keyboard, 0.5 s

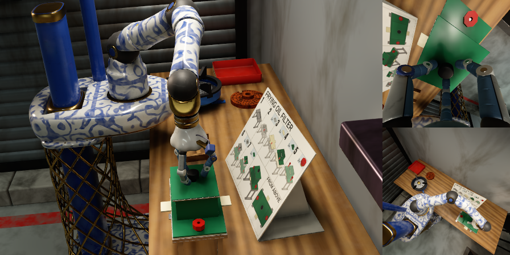R -41 713 1037, 3 100 0, -100 3 -9, 41, tips 0 -29 146, 25 14 147, -25 14 146. Base. Camera 939, -3 49 87, 100 6 0

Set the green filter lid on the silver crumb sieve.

> a7 r63 w17 z38 thumb 0 -19 0 index 17 9 1 middle -17 11 0
